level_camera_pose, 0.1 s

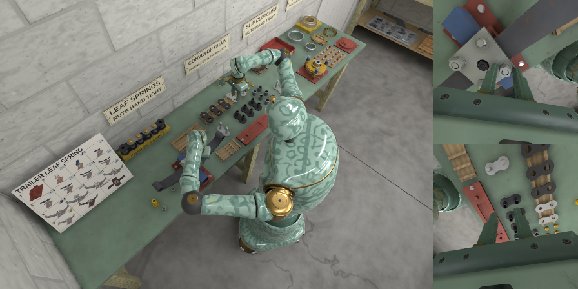R 104 1024 940, 0 100 0, -59 0 81, 31. L -85 1146 610, 0 100 0, 100 0 -10, 29. Base. Camera 1268, 0 85 53, 100 0 0
R526756485500600500441500581031 L479787403500600500600500490029 B500500500

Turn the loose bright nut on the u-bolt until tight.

L479787402500600500598500480029
